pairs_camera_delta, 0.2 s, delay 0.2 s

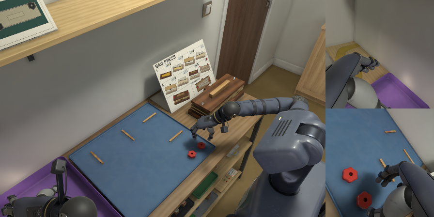R 193 140 1237, 1 73 68, -97 -16 18, 52, tips 15 14 125, 24 80 126, 6 80 126, -10 40 66, -21 39 59. L -330 221 659, -31 0 95, 93 -20 31, 96, tips 15 12 123, 21 -106 124, 4 -106 125, -13 -107 122, -28 -104 102. Camera 1029, -1 -73 -68

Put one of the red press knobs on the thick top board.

R: position x=+1 y=+27 z=+24 rotation rx=-0.1 ry=+0.5 rz=+0.3 grip=+1 thumb thumb_x=+0 thumb_y=+0 thumb_z=+0 index index_x=+0 index_y=+0 index_z=+0 middle middle_x=+0 middle_y=+0 middle_z=+0 ring ring_x=+0 ring_y=+0 ring_z=+0 little little_x=+0 little_y=+0 little_z=+0 | L: position x=+0 y=+0 z=+0
